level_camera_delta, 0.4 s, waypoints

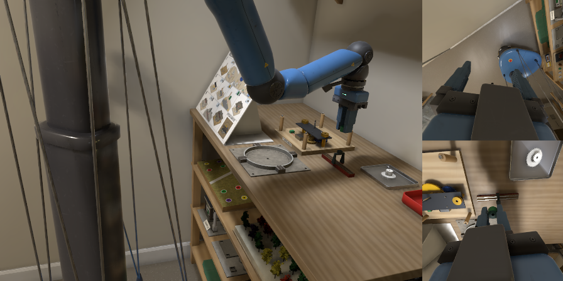R 429 381 1041, 0 100 0, 40 0 -92, 21. L -478 393 1318, 0 100 0, 92 0 -40, 94. Base. Camera 1367, 1 39 92, 100 -4 0

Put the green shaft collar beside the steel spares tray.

R513512435500576500479 L500500500 B500500500
